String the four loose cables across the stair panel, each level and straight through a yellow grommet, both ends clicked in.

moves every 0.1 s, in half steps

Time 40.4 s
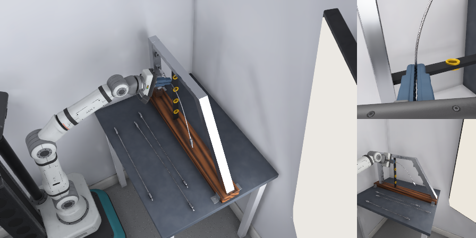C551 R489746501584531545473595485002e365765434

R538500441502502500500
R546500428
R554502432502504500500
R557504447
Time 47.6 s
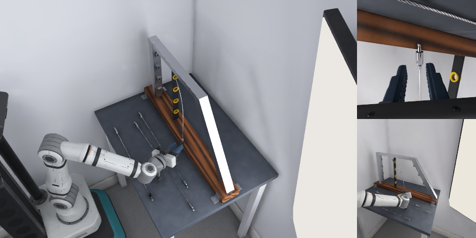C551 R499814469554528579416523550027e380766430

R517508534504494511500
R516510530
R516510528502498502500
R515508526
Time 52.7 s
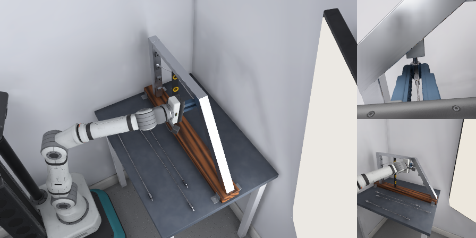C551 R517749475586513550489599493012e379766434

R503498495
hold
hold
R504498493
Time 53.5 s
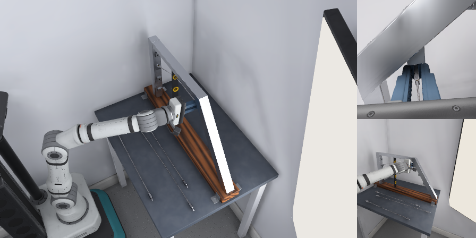C551 R519749473586513550489599493012e380766434

R513498478
R511498480
R510498482
R505498489500504500500
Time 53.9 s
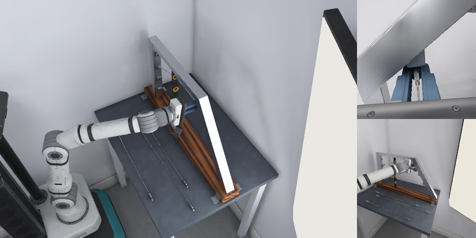C551 R519749472585513551489599493012e380766434

R501498496500502500500
R500498498
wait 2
R498498500
R498498502
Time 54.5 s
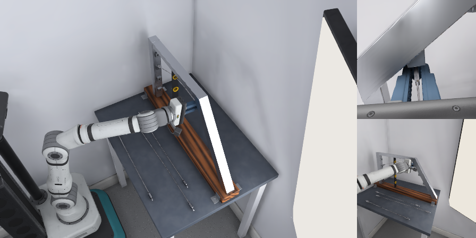C551 R519749472585513550489599493012e380766434

hold
hold
R497498503500500500510
R497498503500500500506
hold
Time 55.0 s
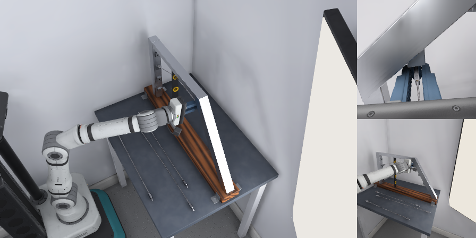C551 R519748473586513550489599493019e380766434

hold
R491498494
R473494484
R452494485498500502512
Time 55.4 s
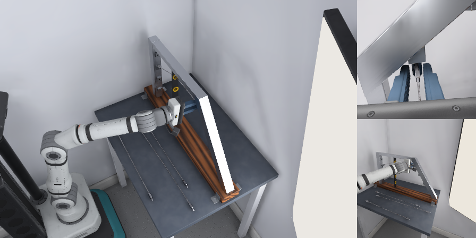C551 R516748472586513550489599493018e377766433

R436498500493502503500
R430504532486502507500
R429510564479502510500
R434514588477504511500
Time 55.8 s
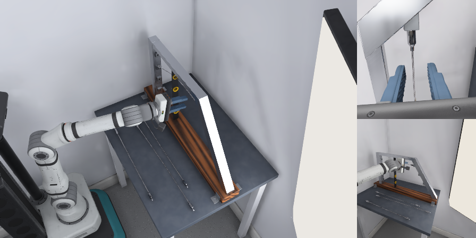C551 R503749477585521547485598484030e366765433

R436514597478504507500
R438514597479502504500
R440516597480502500500
R442516598480502498500
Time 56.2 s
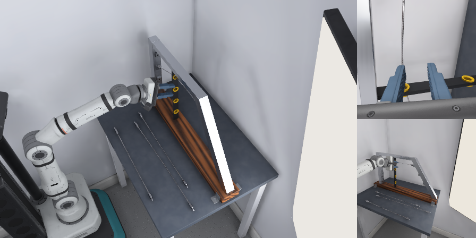C551 R490752497586530542481594471030e362765432

R443516600483500494500
R445516601483500494500
R445516603483500492500
R446514599485500493500
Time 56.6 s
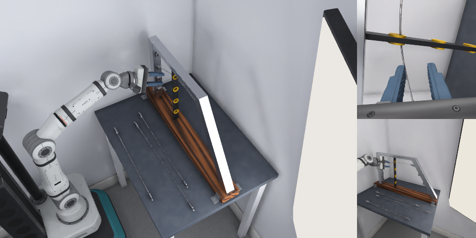C551 R479755517587532537484590459030e364765434

R447514593485498493500
R456512578487498495500
R467508558491500496500
R481504533495500497500
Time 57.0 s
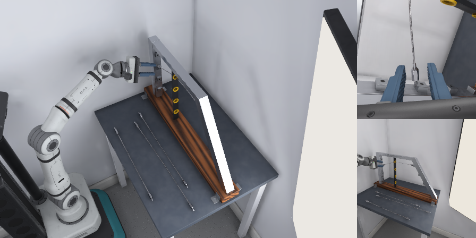C551 R470757533588531534488587452030e367765440

R493502515
hold
hold
hold
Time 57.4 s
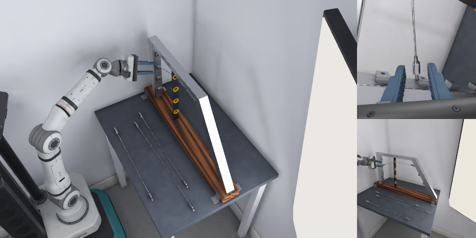C551 R469758535589531534489586451030e368765441

hold
R512508511503498503496
R524514524507498506500
R533518528507498506500
R532514521503498503500
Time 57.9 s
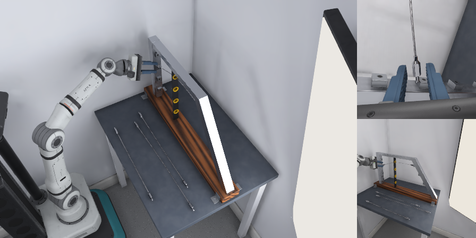C551 R473760539587532536487587453026e370766445

R530512515
R526510512
R515506507
R505502503
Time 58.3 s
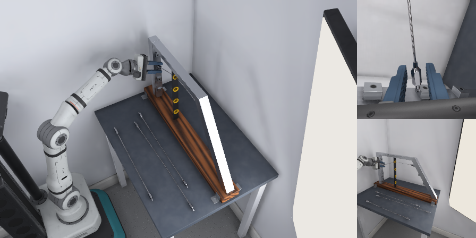C551 R478762541587533537487588453026e373767448

hold
R500500500502500500474
hold
hold
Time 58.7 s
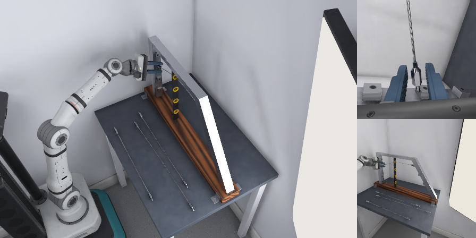C551 R478762541587532537487588454020e373767448

hold
hold
hold
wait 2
R506486493505500503500
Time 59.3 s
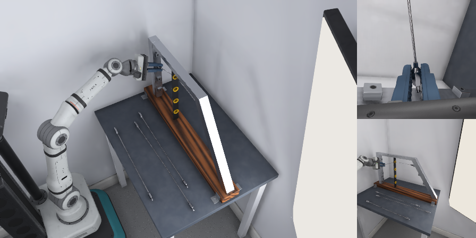C551 R478762541587532537487588454012e373767448

R511472488511500505500
R514460483521500507500
R514458485527502510500
R512456484530504513500
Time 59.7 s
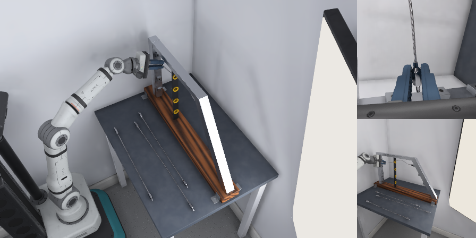C551 R480755540585532542481593468012e374767447

R509460488530504513500
R506468491526502512500
R506472491521502509500
hold
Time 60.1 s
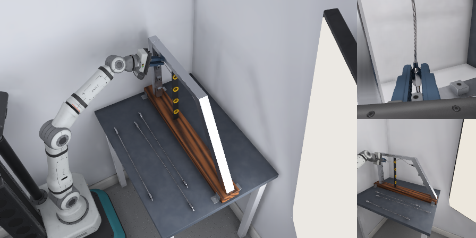C551 R481750539582531547473595484012e375767448

hold
hold
R501494496
R498492498501500496500
R498492502
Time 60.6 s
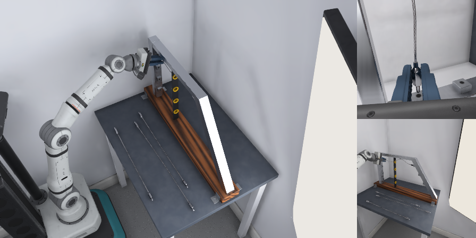C551 R480749540583530548474595485012e375767448

R498494502
R497496503498502500500
R498496502
R498496502
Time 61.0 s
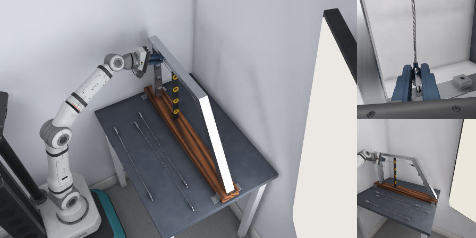C551 R479749541583531547473595485012e375767449

R498496502
R497494503
R497494503
R497494503
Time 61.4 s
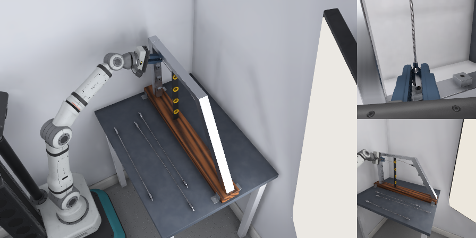C551 R479749543583531547473595484012e376767449

hold
hold
R497496503
R494498509502498498500
R491498514
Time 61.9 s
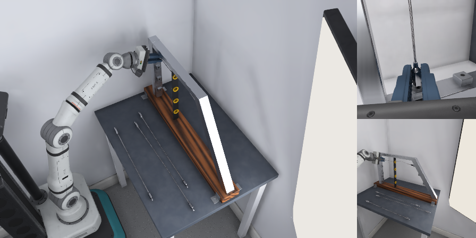C551 R478749543583531547474595484012e376767449

R487498520
R487498524502496500500
R487500522
hold
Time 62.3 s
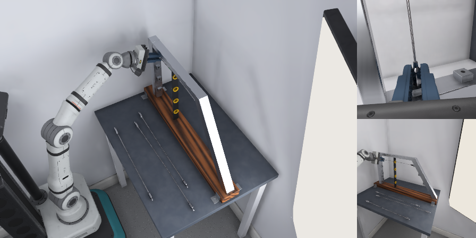C551 R478749544583531547474595484011e376767450

hold
R494498511502498500500
R497498503
R498498502502498498500
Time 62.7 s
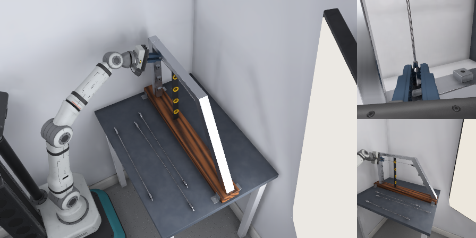C551 R478749544583531547473595485011e376767450

hold
hold
R498498500500500500500
R500498498
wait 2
R501498496500500500510
